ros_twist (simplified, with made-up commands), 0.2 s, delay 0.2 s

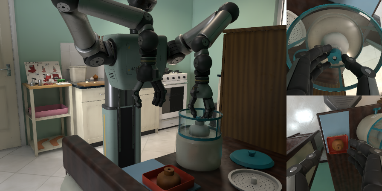R 406 -148 1053, 0 0 -100, 0 100 0, 60, tips 0 -40 145, 23 40 146, 0 38 147, -23 40 146. L 427 111 968, 0 0 -100, -95 -30 0, 31, tips 0 24 145, 23 -15 145, 0 -24 147, -23 -15 145. Base. Camera 1180 -646 1252, -84 52 -18, 52 85 0

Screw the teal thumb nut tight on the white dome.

right_twist: {linear: {x: 0.000, y: 0.002, z: 0.000}, angular: {x: 0.00, y: 0.00, z: 0.00}}
right_gripper: {position: 0.060}
right_thumb: {thumb_x: 0.000, thumb_y: 0.000, thumb_z: 0.000}
right_index: {index_x: 0.000, index_y: 0.000, index_z: 0.000}
right_middle: {middle_x: 0.000, middle_y: 0.000, middle_z: 0.000}
right_ring: {ring_x: 0.000, ring_y: 0.000, ring_z: 0.000}
left_twist: {linear: {x: 0.001, y: 0.003, z: -0.003}, angular: {x: 0.00, y: 0.01, z: 2.00}}
left_gripper: {position: 0.047}
left_thumb: {thumb_x: 0.000, thumb_y: 0.027, thumb_z: -0.005}
left_index: {index_x: 0.000, index_y: -0.031, index_z: 0.002}
left_middle: {middle_x: 0.000, middle_y: -0.009, middle_z: -0.002}
left_ring: {ring_x: 0.000, ring_y: -0.031, ring_z: 0.003}
cmd_vel: {linear: {x: 0.000, y: 0.000}, angular: {z: 0.00}}
